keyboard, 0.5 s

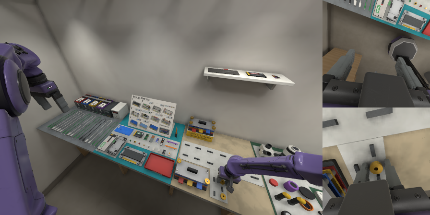R 371 750 250, 0 100 0, 94 0 -34, 37. L -479 297 390, 0 100 0, 98 0 -21, 94. Base. Camera 765, 0 60 80, 100 0 0

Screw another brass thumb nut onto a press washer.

R> s1 l1 x20
